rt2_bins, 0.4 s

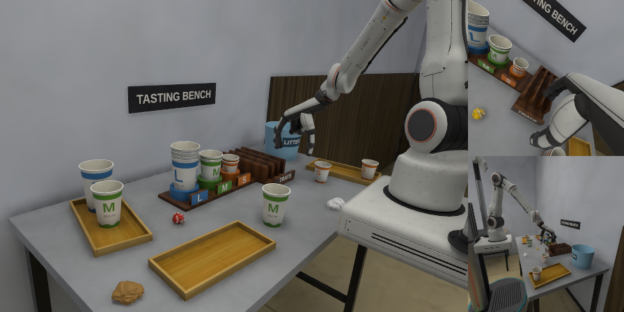R 519 -184 946, -3 2 -100, 100 -1 -3, 104, tips 21 4 177, 34 129 178, 9 129 178, -14 57 93, -30 55 85. Base. Camera -41 828 1271, 61 -73 -31, -75 -65 7

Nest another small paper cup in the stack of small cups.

0 90 67 115 127 123 110 61 128 128 128 128 128 128 128 128 128 128 128 128 128 128 128 128 128 128
